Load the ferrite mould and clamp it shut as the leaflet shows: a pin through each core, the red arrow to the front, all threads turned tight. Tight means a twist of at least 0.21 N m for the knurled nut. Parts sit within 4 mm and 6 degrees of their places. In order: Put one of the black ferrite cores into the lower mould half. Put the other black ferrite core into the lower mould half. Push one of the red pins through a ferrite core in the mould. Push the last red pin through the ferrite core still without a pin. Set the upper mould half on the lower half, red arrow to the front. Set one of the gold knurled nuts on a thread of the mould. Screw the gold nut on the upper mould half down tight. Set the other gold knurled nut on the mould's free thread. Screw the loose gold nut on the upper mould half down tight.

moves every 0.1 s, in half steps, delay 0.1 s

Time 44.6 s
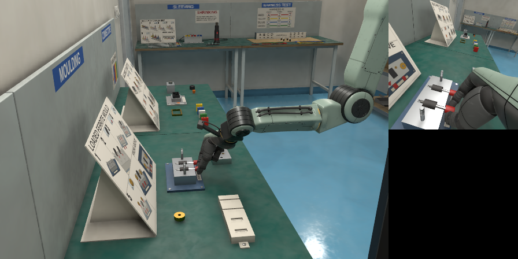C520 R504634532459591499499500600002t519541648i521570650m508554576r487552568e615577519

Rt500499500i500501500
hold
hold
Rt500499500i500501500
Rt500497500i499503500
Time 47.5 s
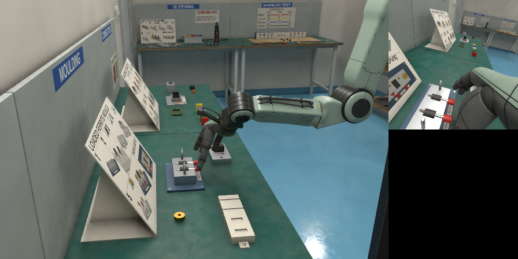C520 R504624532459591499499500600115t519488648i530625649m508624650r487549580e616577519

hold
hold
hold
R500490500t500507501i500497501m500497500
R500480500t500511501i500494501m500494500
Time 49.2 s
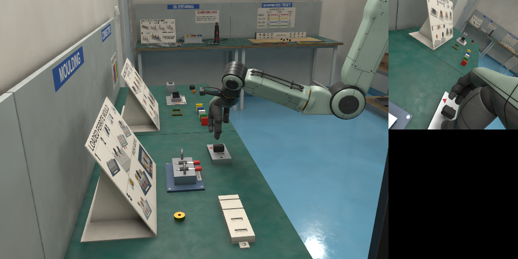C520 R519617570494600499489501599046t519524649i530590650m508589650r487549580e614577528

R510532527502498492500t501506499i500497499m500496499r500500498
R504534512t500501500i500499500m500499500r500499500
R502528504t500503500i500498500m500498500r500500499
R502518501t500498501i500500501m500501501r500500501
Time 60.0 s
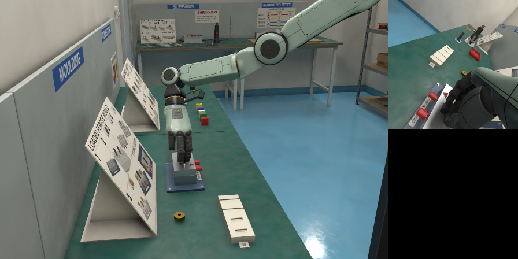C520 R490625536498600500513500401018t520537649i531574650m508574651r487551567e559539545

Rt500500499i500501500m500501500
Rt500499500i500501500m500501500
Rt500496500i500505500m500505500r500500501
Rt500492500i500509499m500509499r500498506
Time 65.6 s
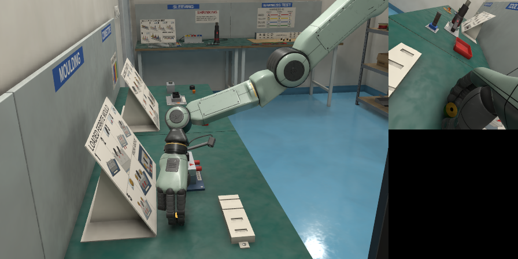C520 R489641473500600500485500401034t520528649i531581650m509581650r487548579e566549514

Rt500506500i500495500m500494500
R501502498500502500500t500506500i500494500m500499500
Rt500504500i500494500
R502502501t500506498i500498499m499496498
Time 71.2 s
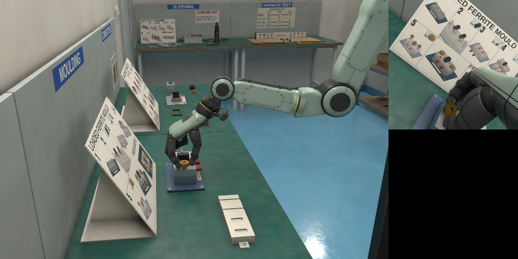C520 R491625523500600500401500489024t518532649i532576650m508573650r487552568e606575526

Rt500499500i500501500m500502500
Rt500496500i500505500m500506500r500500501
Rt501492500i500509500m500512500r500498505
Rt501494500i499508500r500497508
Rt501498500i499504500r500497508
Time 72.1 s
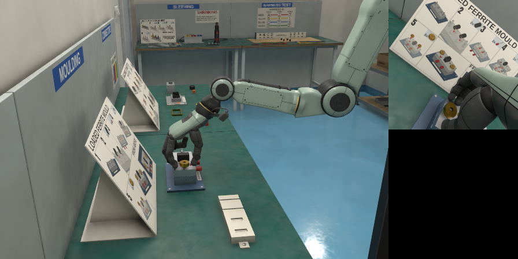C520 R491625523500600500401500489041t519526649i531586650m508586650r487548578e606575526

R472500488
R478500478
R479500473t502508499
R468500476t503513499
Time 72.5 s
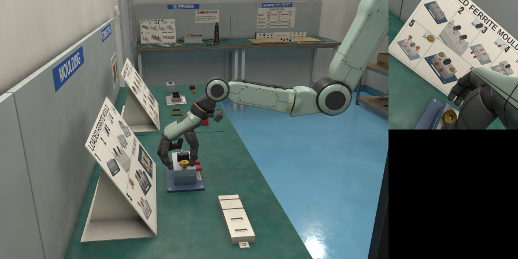C520 R487625521501600500401501489050t517517649i531586650m508586650r487548579e602573525

R457500490t502516498
R449500507t499518498
R459500525t495514498
R480500533t497502500
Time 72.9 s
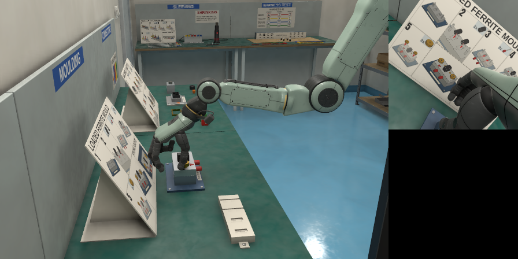C520 R479625518500600500401500489038t522529648i531586650m508586650r487548579e594570525

R504498533t499495501
R527498528t500493501
R540500519
R540502508
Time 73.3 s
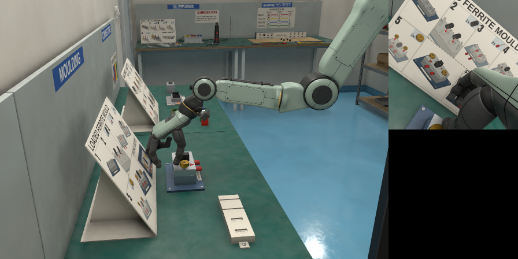C520 R479625525500600500401500489037t519530648i531586650m508586650r487548579e594570527

R537504492t501493501
R529504475t503492501
R517502464t505492501
R503502457t509496501
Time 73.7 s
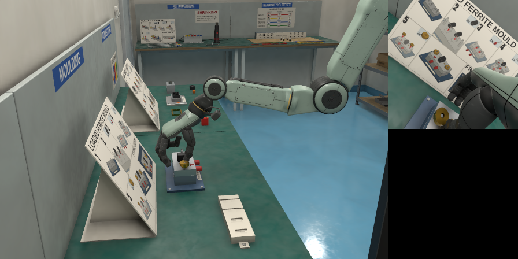C520 R486625525499600500401499489040t512527648i531586650m508586650r487548579e601573526

R485502463t511502501
R467502473t510508501
R456500488t506512500
R452498506t501513499
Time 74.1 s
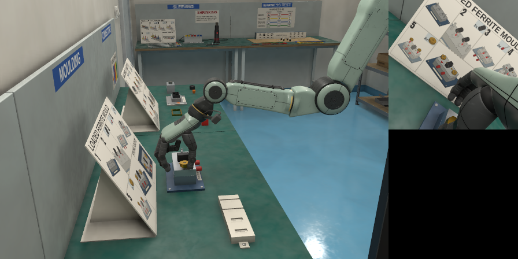C520 R484625518500600500401500488051t524516650i531586650m508586650r487548579e599572524

R462498521t497511499
R480498530t496506499
R502498532t495500500
R525500529t496497500
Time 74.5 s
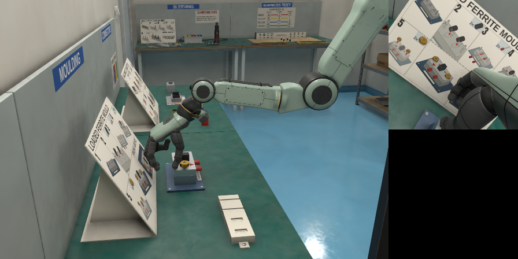C520 R476625521500600500401500489037t524530649i531586650m508586650r487548579e592569526

R537500520
R541502506t499495500
R538504491t501493501
R531504476t503492501
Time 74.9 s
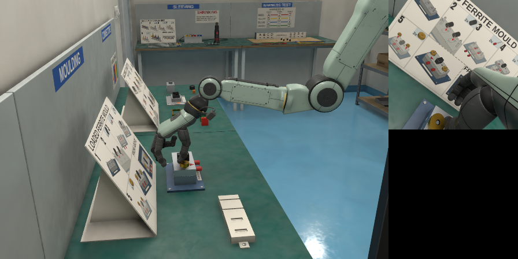C520 R483625526499600500401499489035t517532648i531586650m508586650r487548579e598572527

R516502465t506492501
R502502459t509496501
R483500462t511502501
R467500473t509507500
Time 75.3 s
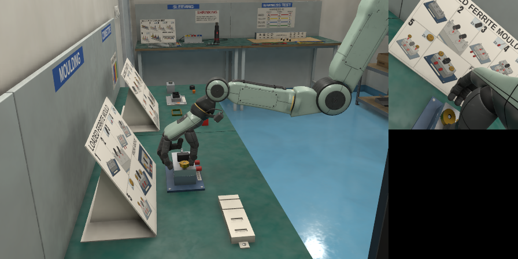C520 R487626521500600500401500488050t515517649i531586650m508586650r487548579e602573525

R458498489t505512500
R452498506t501513499
R460498520t497512499
R477498530t495507499
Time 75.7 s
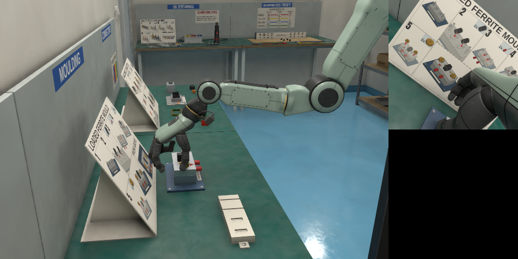C520 R479626518500600500401500489043t527524649i531586650m508586650r487548579e595570525

R501498533t495500500
R525500529t496497500
R538500518
R541502506t499495500
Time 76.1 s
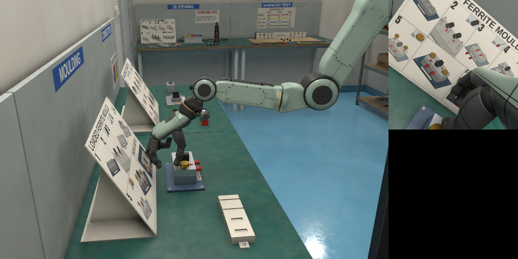C520 R479625525500600500401500489036t520531648i531586650m508586650r487548579e594570527

R537504492t501492501
R529504475t503492501
R515502464t506493502
R502502459t509497501
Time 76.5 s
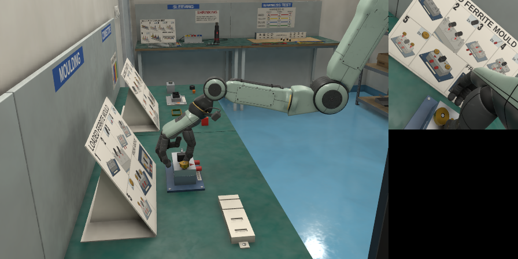C520 R486625525499600500401499489041t513526648i531586650m508586650r487548579e601573526

R485500463t511502501
R467500473t510508500
R456498488t506512499
R450498505t501514499
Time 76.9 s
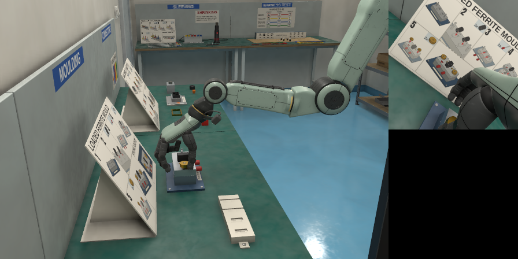C520 R484626518500600500401500488051t524515650i531586650m508586650r487548579e599572524

R460498520t497512499
R479498531t495506499
R502498532t495499500
R526498527
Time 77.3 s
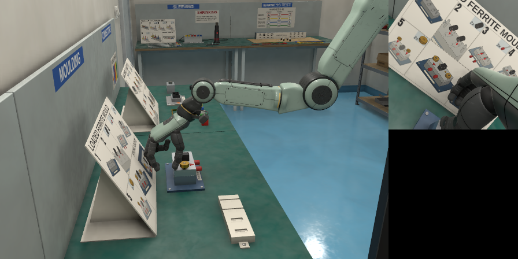C520 R476626522500600500401500489036t524530648i531586650m508586650r487548579e592569526

R537500520t498497500
R540502508t499496501
R537504492t501493501
R529504475t502491501
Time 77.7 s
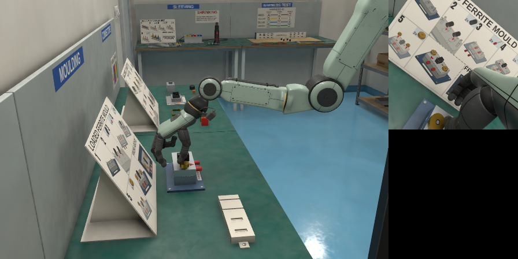C520 R483625526499600500401499489034t517533648i531586650m508586650r487548579e598572527

R516502463t506492501
R503502457t509495501
R485502463t511502501
R467500473t509507500
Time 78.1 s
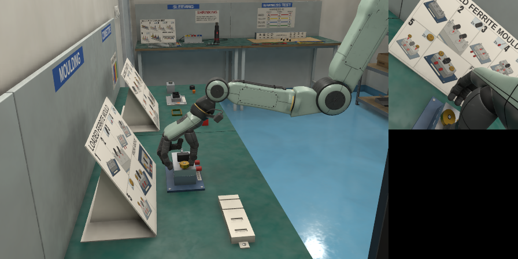C520 R487626521500600500401500488050t515517649i531586650m508586650r487548579e602573525

R456500488t506512500
R450498505t501514499
R460498520t497512499
R479498531t495508499
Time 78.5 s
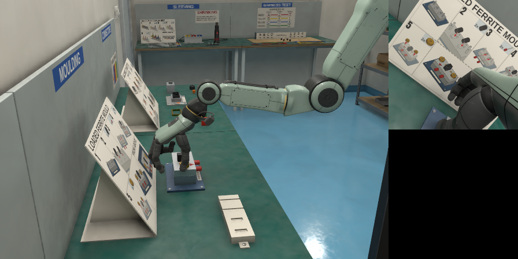C520 R479626518500600500401500489043t527524649i531586650m508586650r487548579e594570525

R501498538t493506499
R520498540502500501500t490504500
R534500530t490499500
R539502509t492494500
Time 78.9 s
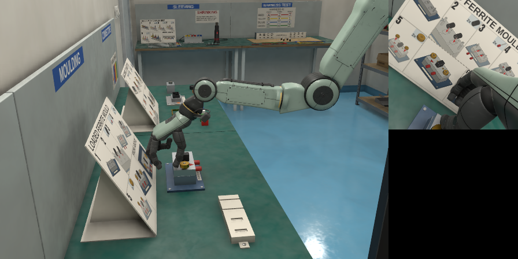C520 R479626525500600500401500489033t525534648i531586650m508586650r487548579e594570527

R534504495t494491501
R519502493t498490501
Rt502492501
hold
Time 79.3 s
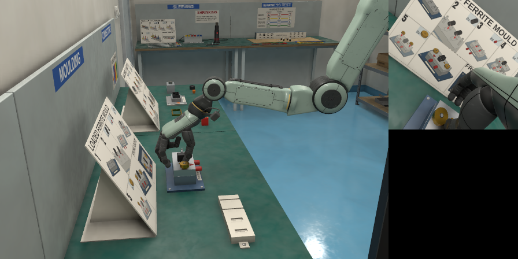C520 R485626526500600500401500489039t514528648i531586650m508586650r487548579e600572527

Rt504496501
R503500490t505498501
R513500478t506499501
R512500468t507501500
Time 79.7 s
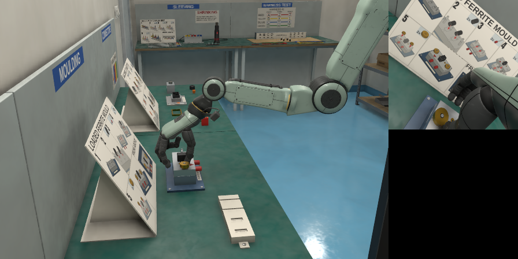C520 R485626526500600500401500489044t515523649i531586650m508586650r487548579e600572527

R500500461t508503500
R484500465t508507500
R466500475t506510499
R457500490t503512499
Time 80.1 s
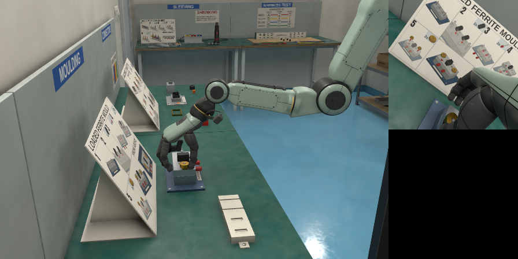C520 R486626519501600500401501489050t521517649i531586650m508586650r487548579e601573525

R451500508t500513499
R460498523t497509499
R478498533t495504499
R501498540
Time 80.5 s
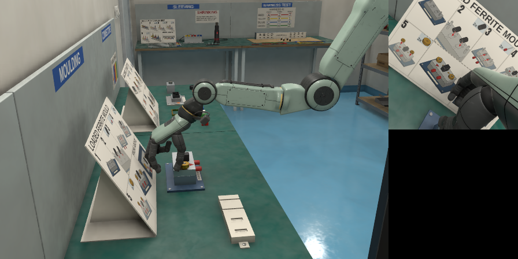C520 R477626519501600500401501489039t530528649i531586650m508586650r487548579e592569525

R521498546t489503500
R535498542t483500500
R543502521t486495500
R540504492t490492501
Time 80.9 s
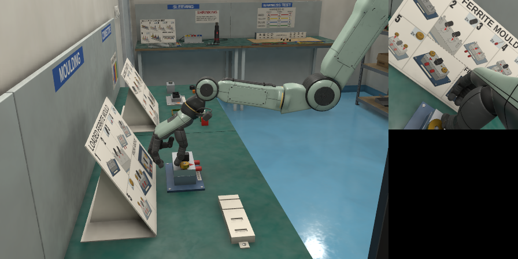C520 R480625526500600500401500490032t523535647i531586650m508586650r487548579e596571527

R529500471t494493501
R514500462t501496501
R500502458t506497501
R483500462t510502501
